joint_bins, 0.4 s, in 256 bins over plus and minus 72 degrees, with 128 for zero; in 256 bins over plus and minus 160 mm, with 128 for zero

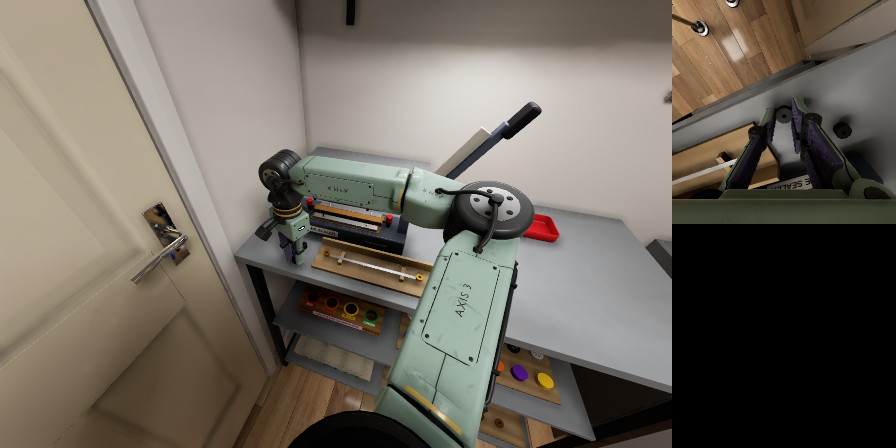R joints 28 105 -88 107 -75 87 -69, 648 219 28, 0 0 -100, 51 86 0, 20. Torso joints 618. Base. Head 13 40. Camera 239 18 507, 75 17 -64, 22 -98 0

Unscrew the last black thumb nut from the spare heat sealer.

128 128 128 128 128 128 128 66 128 128 128 128 128 128
